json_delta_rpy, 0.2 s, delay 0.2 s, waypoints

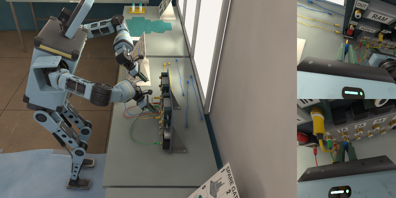R 604 -194 111, 65 -1 -76, -1 -100 1, 12. L 550 -27 232, 65 0 -76, 0 -100 0, 12. Base. Camera 546 -1534 1218, 2 80 -61, 100 -1 1

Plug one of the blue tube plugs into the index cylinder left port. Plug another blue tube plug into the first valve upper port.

{"right": {"position": {"x": 7.0, "y": 0.0, "z": 0.0}, "rotation": {"roll": 0.8, "pitch": 0.3, "yaw": 0.2}, "grip": 0.00}, "left": {"position": {"x": -0.1, "y": 0.0, "z": 0.2}, "rotation": {"roll": -0.2, "pitch": -0.2, "yaw": 0.2}, "grip": 0.00}, "base": {"forward": 0.2, "left": 0.1, "turn_left": 0.0}}
